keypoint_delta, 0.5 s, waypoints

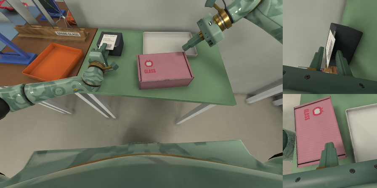R 195 318 381, -64 77 -4, -6 1 100, 0. L -182 374 436, 10 8 99, -2 100 -8, 30. Base. Camera 452, 0 90 43, 100 0 0

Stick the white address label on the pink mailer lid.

R500500500500500500500500500 L501500499501470503500530498 B500500500
